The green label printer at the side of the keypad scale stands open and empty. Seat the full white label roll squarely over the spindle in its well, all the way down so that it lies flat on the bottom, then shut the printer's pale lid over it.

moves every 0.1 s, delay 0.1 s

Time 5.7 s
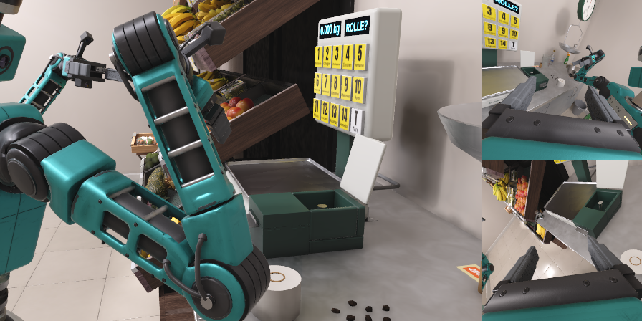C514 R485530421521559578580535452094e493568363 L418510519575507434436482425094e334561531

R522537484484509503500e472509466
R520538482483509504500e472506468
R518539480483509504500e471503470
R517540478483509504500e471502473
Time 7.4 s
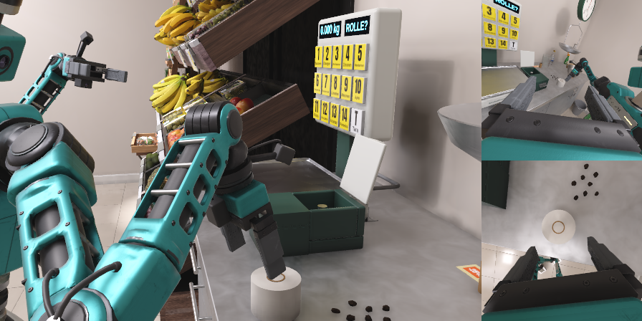C514 R506575397526595516553500415094e464564333 L418510519575507434436482425094e334561531

R512512509500501500500
R515517511
R515518511501500500500
R511517508
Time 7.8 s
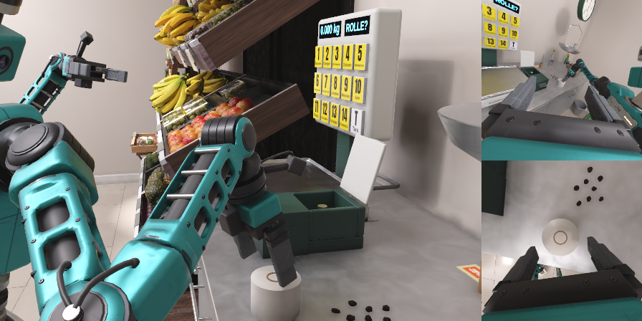C514 R511581401526595516553500415094e467562334 L418510519575507434436482425094e334561531

R507515505
R505514504e499507503
R504511503e499511504
R502506501
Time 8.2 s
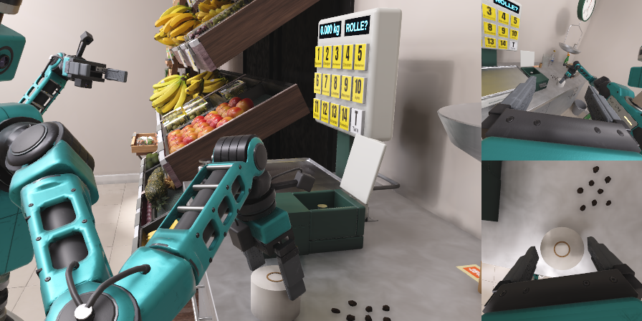C514 R514587403526595517553501415094e467565335 L418510519575507434436482425094e334561531

hold
hold
R500499500500500500477
hold
hold
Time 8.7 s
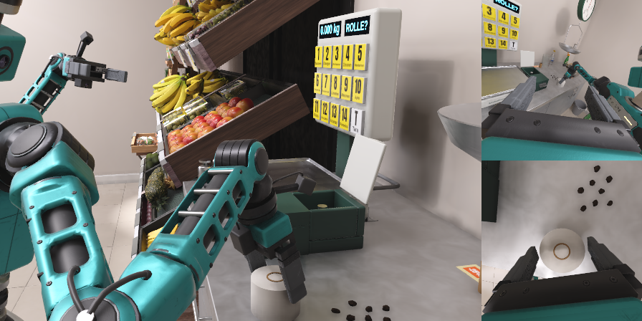C514 R514588403526595517553501415094e467565335 L418510519575507434436482425094e334561531

hold
hold
hold
hold
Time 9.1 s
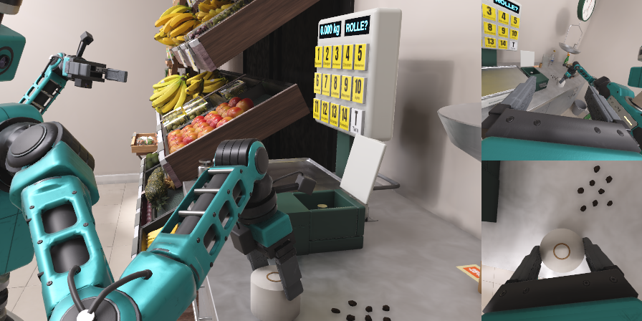C514 R514588403526595517553501415078e467565335 L418510519575507434436482425094e334561531

R500500500500500500492
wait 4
R500492501
R501482503500498500500
R505471510500495500500
R508463517500492499500
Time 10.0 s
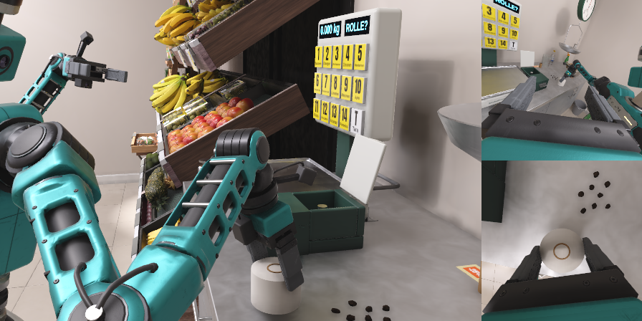C514 R515581405525595518556501417078e472563337 L418510519575507434436482425094e334561531

R512462525500491499500
R515465531500491500500
R517470536500491500500
R518474539500491499500
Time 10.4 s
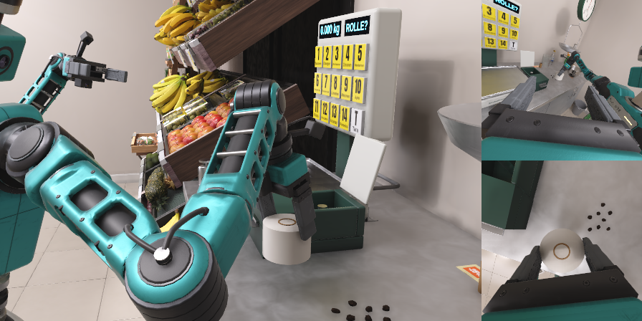C514 R521566418523595521567500426078e488550346 L418510519575507434436482425094e334561531

R519478541500492499500
R520482542500492500500
R520487543501492500500
R520491544501491499500
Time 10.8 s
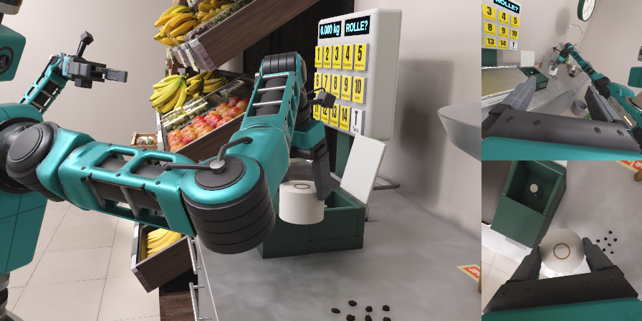C514 R530558436520595523576500434078e498533359 L418510519575507434436482425094e334561531

R519497543500491499500
R517501539500492500500
R513503529501494500500
R509504518501496499500
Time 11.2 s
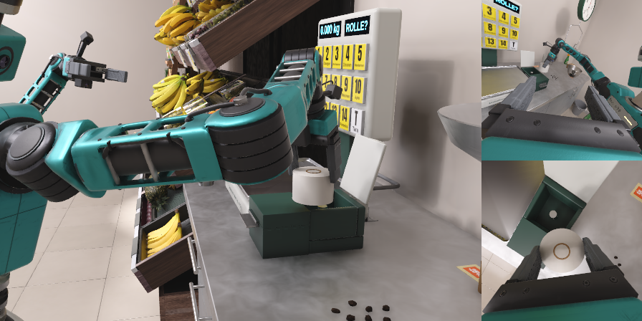C514 R537557453517595525583500444078e503522372 L418510519575507434436482425094e334561531

R504503508
R501501503
hold
hold
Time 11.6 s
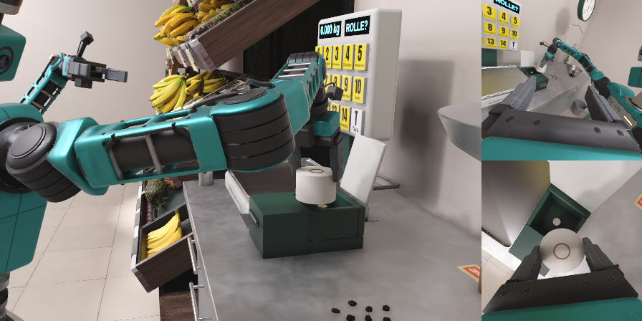C514 R538558455517595526584500445078e503521374 L418510519575507434436482425094e334561531

R504500507
R508500517
R512501527
R514503531e502481533
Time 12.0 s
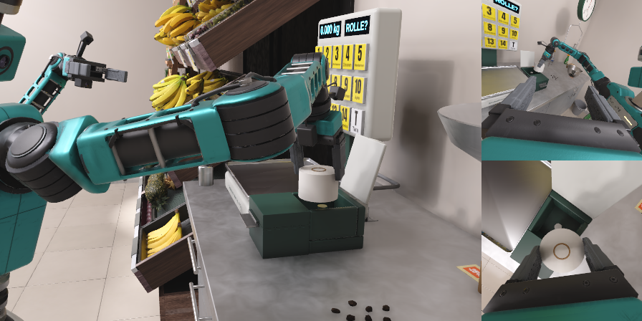C514 R542559462517595526584500445078e505517381 L418510519575507434436482425094e334561531

R512509525500500500500e500484527
R508514515e499490516
R503516506e500497507
R500513501e500500501
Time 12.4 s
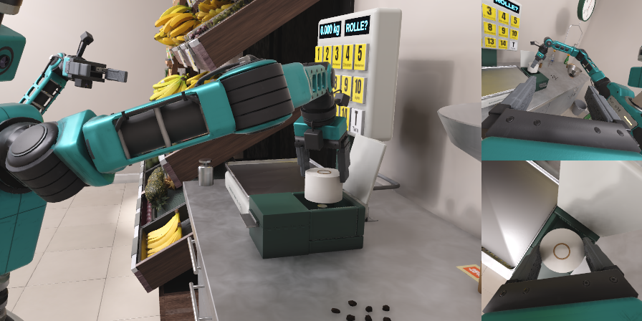C514 R546565470517595526584500445078e505513389 L418510519575507434436482425094e334561531

R499511500e500501499
R500510500
R500513499
R500515499
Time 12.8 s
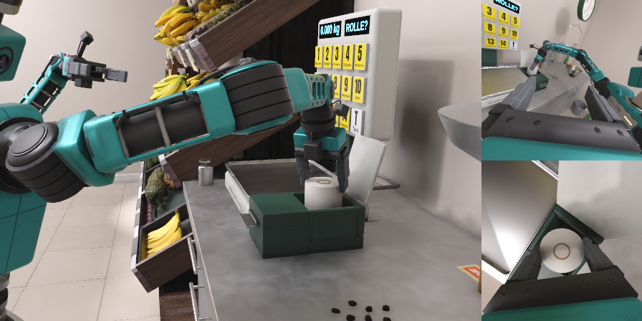C514 R545570470517595526584500445078e505513389 L418510519575507434436482425094e334561531

R500516500e500499502
R500516500e500498503
R499514500
R499513500
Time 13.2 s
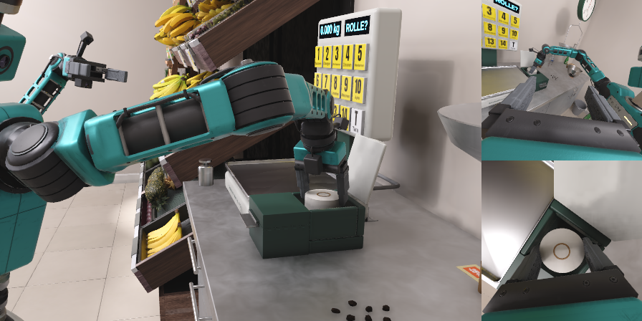C514 R545577470517595526584500445078e505514390 L418510519575507434436482425094e334561531

R500510499
R500506500
R500503500e499497502
hold
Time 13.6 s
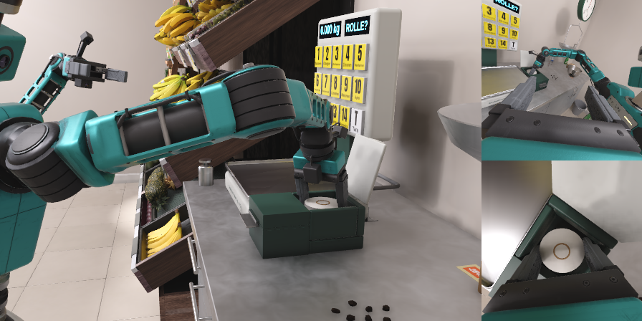C514 R545580470517595526584500445078e505514390 L418510519575507434436482425094e334561531

hold
hold
R500500500500500500500
hold
hold
hold
R500499500
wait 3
R500499500500500500510
R500500500500500500508
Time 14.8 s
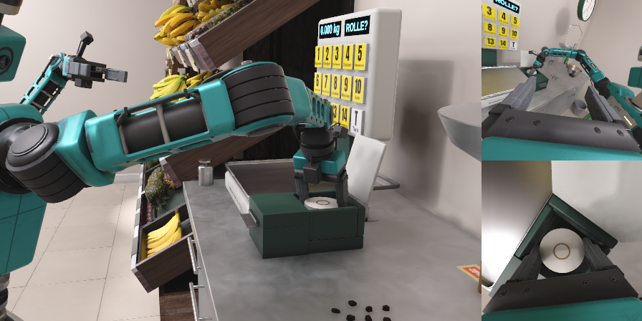C514 R545580470517595526584500445081e505514390 L418510519575507434436482425094e334561531

hold
hold
hold
R500495500
R500487500
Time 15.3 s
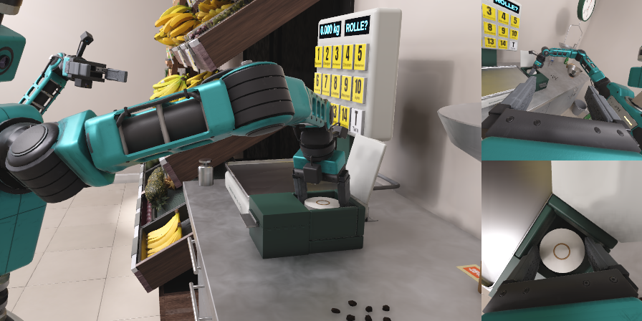C514 R545580470517595526584500445086e505513390 L418510519575507434436482425094e334561531

R502476500500503499500
R504465501501508498500
R509462502503512496500
R513465503503514495500
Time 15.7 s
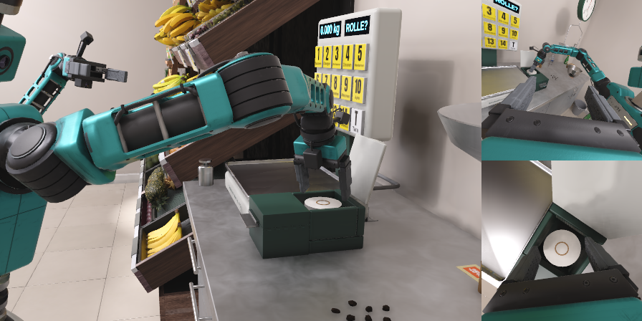C514 R547568470521594526579499439086e503508390 L418510519575507434436482425094e334561531

R516468504503516495500
R518469504504516494471e496489508
R517469504504516494500e496490509
R517469504504516494500
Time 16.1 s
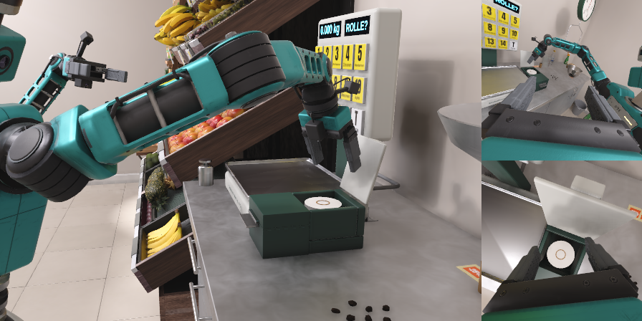C514 R554554472535590525562497422086e501503393 L418510519575507434436482425094e334561531

R518469504504516494500
R520471503504517494500
R525476504503516495500
R530483506503516495500
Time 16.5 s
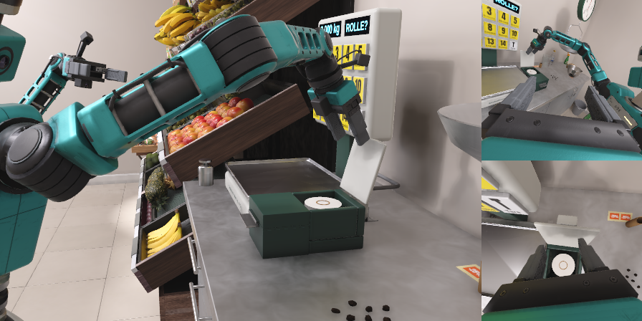C514 R562541473548586519540498409057e498498401 L418510519575507434436482425094e334561531

R531492506503514495500
R530501505503511495500
R523509503502507497500
R513514503
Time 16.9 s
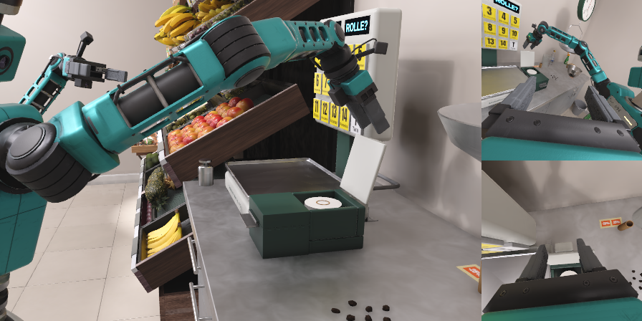C514 R575538475557581513522500402057e498501412 L418510519575507434436482425094e334561531

R505516501500501499500
R502515500
R501512500
hold
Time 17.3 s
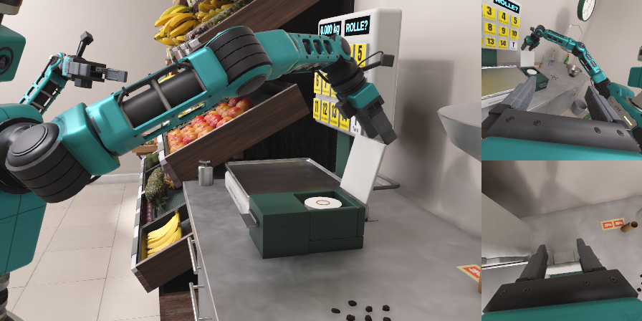C514 R578545476558581512520500402057e499503413 L418510519575507434436482425094e334561531

hold
R499499500500500500478
hold
R500500500
